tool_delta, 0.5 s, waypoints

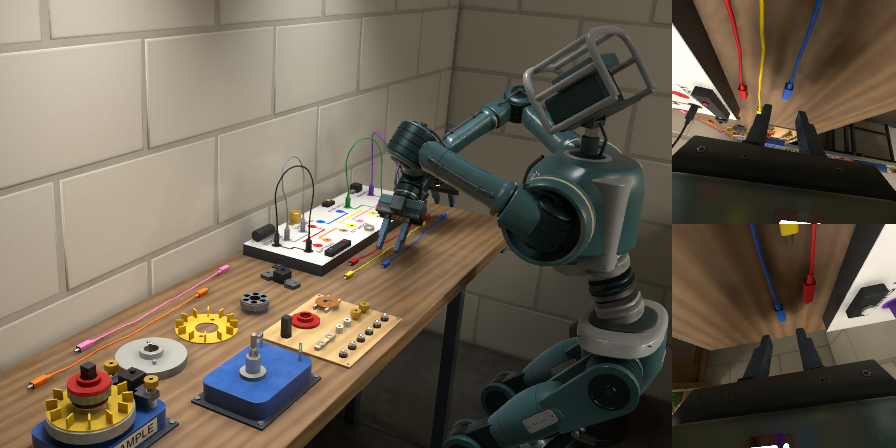R 347 649 2035, 28 77 57, -90 0 44, 34. L 164 652 1670, -30 76 -58, 89 0 -46, 34. Base. Camera 1523, 2 34 94, 100 -6 0

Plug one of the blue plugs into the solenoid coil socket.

R523501529500500500487 L526501533498499499487
